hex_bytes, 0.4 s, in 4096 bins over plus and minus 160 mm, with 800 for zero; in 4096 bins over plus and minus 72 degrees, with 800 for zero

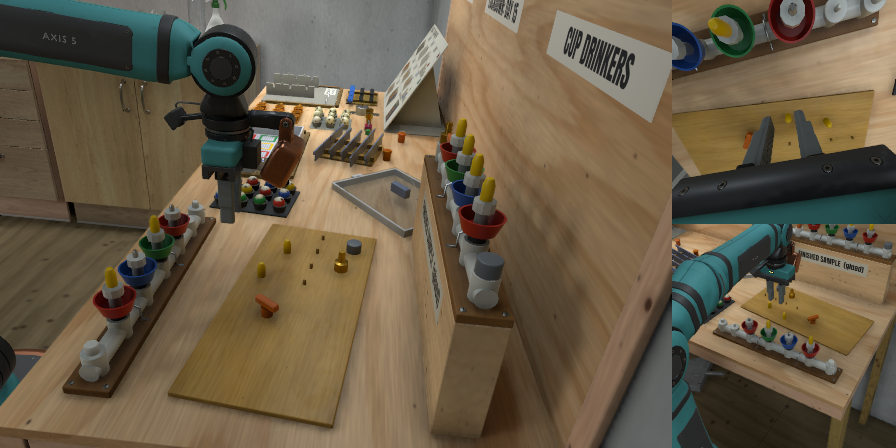R -139 372 702, 0 100 0, 8 0 100, 27. Camera 496, 3 48 87, 100 -6 0

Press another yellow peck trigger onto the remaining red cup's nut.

587AA6A11800800800C0B
